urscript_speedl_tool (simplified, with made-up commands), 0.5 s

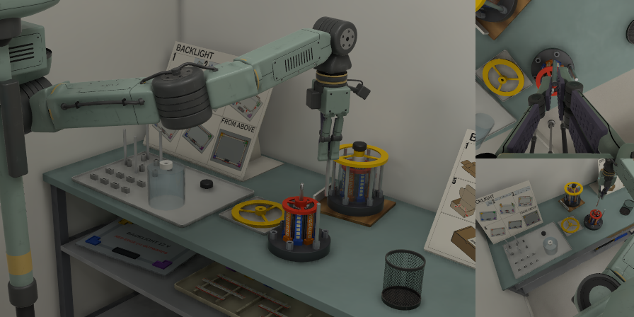R 198 602 1552, 0 100 0, 29 0 -96, 7. Camera 827, 1 37 93, 100 -2 0

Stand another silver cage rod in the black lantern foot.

speedl(in_tool([-0.001, 0.008, 0.010, 0.00, 0.00, 0.00]), a=5)
rq_move(255)
